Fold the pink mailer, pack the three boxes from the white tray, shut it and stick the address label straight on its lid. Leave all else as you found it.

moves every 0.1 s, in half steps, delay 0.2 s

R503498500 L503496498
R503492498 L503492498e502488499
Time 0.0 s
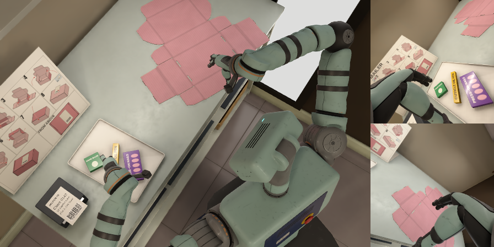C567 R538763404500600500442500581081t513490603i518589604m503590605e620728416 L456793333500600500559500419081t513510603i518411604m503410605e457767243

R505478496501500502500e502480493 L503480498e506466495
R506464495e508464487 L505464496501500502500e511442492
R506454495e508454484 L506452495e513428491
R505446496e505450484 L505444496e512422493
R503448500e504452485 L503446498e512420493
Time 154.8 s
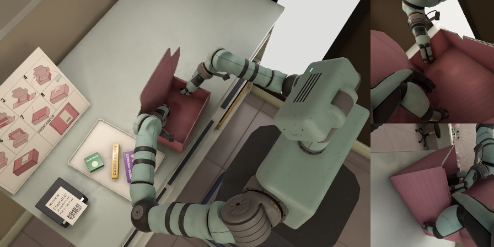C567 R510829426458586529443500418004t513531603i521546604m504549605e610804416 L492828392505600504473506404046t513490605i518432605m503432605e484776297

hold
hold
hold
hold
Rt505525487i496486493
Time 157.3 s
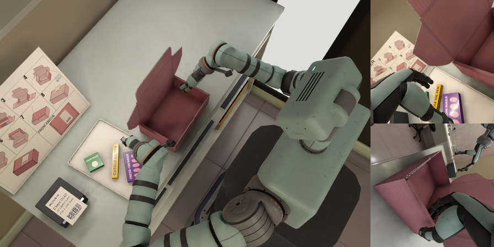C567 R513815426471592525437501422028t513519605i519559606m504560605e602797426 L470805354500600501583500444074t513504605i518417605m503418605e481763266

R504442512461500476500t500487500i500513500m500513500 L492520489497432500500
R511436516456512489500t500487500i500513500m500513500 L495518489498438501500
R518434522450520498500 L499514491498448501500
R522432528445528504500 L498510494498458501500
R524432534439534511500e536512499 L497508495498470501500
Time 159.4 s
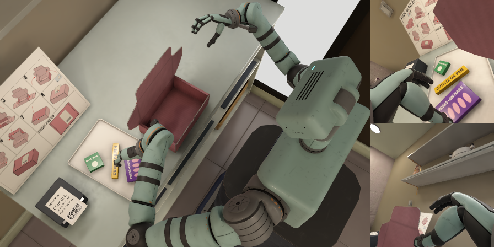C567 R525768443438538431432430522060t513503605i518576606m504576605e615800425 L466812350500600500598500521074t513504605i518417605m503418605e482772280

hold
L504522502
L505546507
L505552507
L503548505
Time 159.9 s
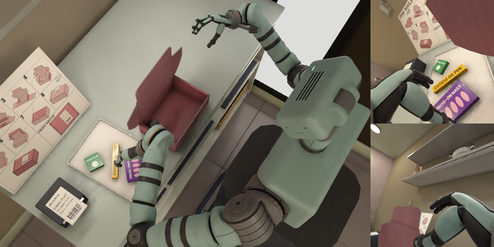C567 R525768443438538431432430522060t513503605i518576606m504576605e615800425 L467817350500600500598500521074t513504605i518417605m503418605e483775281

L503544500
L502538499
L502528499
L502520499
L500510497
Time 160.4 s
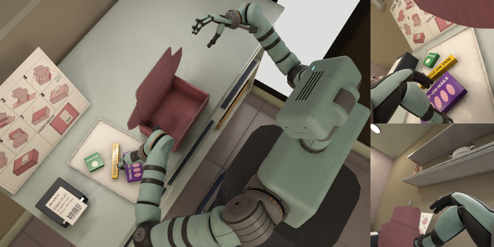C567 R525768443438538431432430522060t513503605i518576606m504576605e615800425 L467829351500600500598500521074t513504605i518417605m503418605e486779281

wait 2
L502496499t500498500i500502500m500503500
Lt500496500i500505500m500505500
Lt500496500
Lt500496500i500504500m500505500
Lt500496500i500504500m500505500
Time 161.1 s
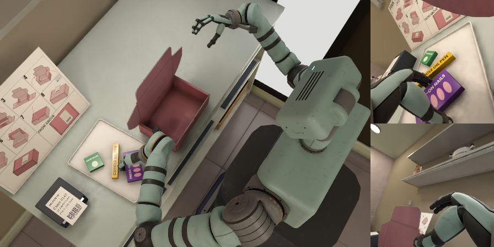C567 R525768443438538431432430522060t513503605i518576606m504576605e615800425 L467831351500600500598500521070t513502605i518420606m503420605e487780281

Li500504500m500505500
Lt500497500i500504500m500505500
Lt500497500i500504500m500505500
Lt500496500i500504500m500505500
Lt500501500i500504500m500499500
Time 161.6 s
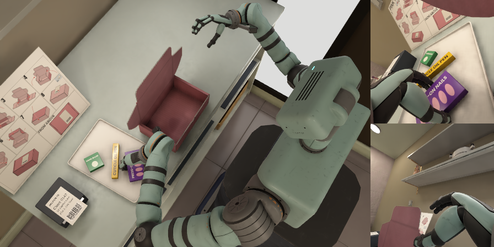C567 R525768443438538431432430522060t513503605i518576606m504576605e615800425 L467831351500600500598500521057t513497605i518427605m503428605e487780281

Lt499500500i501500500m500501500
Lt500495500i500502500m500502499
Lt500489500i500505500m500504499
Lt501486500i499507500m500505500
Lm500505500
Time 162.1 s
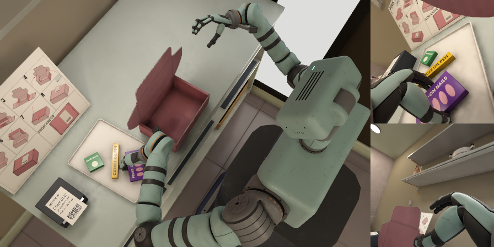C567 R525768443438538431432430522060t513503605i518576606m504576605e615800425 L467831351500600500598500521055t513497605i518429605m503429605e487780281

Li500508499m500506499
hold
hold
L502472499t500487499
L502448499e488482501
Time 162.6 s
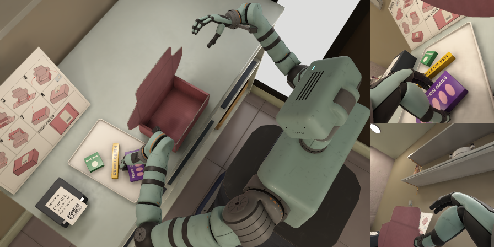C567 R525768443438538431432430522060t513503605i518576606m504576605e615800425 L467831351500600500598500521053t513495605i518430605m503430605e487780281

L502442499e484478501
L502442499500504500500
L506446501500518500500
L508448501500536500500
L514454502500554500500
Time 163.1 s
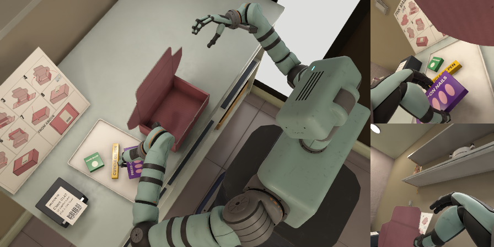C567 R525768443438538431432430522060t513503605i518576606m504576605e615800425 L467818351500600500598500518053t513495605i518430605m503430605e483774280

L519456503500570500500
L522460507500582500500
L524464510500588500500
L526472513500586500500
L526480516502580499500
